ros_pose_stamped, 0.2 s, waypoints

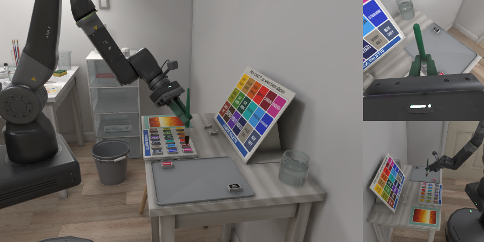R 475 -257 957, 31 -66 -68, -90 -43 0, 13. Base. Camera 2 -936 1292, 51 77 -39, 83 -55 2
pose: {position: {x: 0.4749, y: -0.2568, z: 0.9567}, orientation: {x: 0.775, y: -0.490, z: 0.337, w: 0.213}}
gripper: {position: 0.0127}
base: {forward: 0.0000, left: 0.0000, turn_left: 0.000}

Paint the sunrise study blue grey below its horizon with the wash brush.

pose: {position: {x: 0.4423, y: -0.2157, z: 0.9472}, orientation: {x: 0.765, y: -0.507, z: 0.332, w: 0.220}}
gripper: {position: 0.0073}
base: {forward: -0.0002, left: 0.0001, turn_left: 0.000}
